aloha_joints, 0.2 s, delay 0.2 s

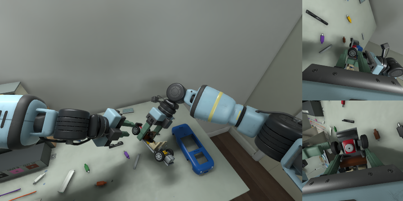R joints 91 18 -81 73 115 -76 6, 473 18 107, -42 56 -71, 48 -53 -70, 75. L joints 118 46 -114 127 -134 38 -35, 470 85 159, 46 -52 -72, 49 -53 69, 32. Torso joints 453. Base. Head 0 42. Camera 169 0 575, 74 0 -67, 0 -100 0
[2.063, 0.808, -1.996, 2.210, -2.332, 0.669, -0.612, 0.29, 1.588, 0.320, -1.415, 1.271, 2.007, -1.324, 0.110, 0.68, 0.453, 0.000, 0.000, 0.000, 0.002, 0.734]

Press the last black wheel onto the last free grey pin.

[2.148, 0.721, -2.062, 1.962, -1.849, 0.710, -0.637, 0.29, 1.633, 0.389, -1.504, 1.546, 1.859, -1.247, 0.083, 0.59, 0.452, 0.000, 0.000, 0.000, 0.001, 0.734]
